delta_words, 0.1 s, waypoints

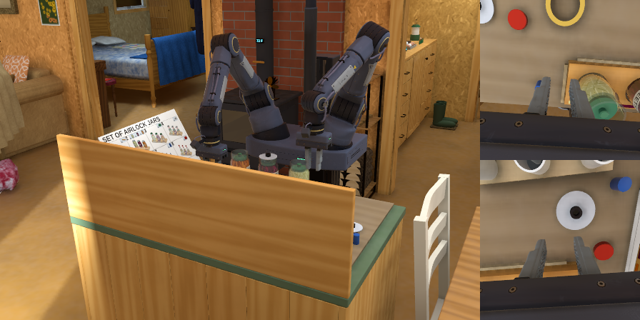R -123 693 1706, 0 100 0, -85 0 52, 36. L 230 622 1584, 0 100 0, -86 0 52, 25. Base. Camera 783, -1 35 94, 100 3 0

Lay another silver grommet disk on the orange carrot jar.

R left 39 down 34 near 7 tipleft 1 L right 0 tipaway 0 B501500500
